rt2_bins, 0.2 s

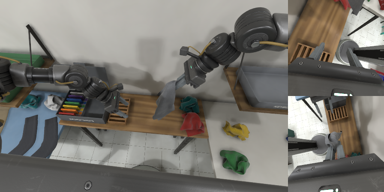R 482 -94 370, 0 50 -87, 100 0 0, 8. L 442 138 190, 0 -58 -82, -98 -15 10, 71. Base. Head 6 54. Camera 123 7 779, 58 6 -81, 10 -99 0

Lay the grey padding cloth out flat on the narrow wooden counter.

0 128 128 128 128 128 128 246 129 127 129 124 128 126 90 128 128 128 128 128
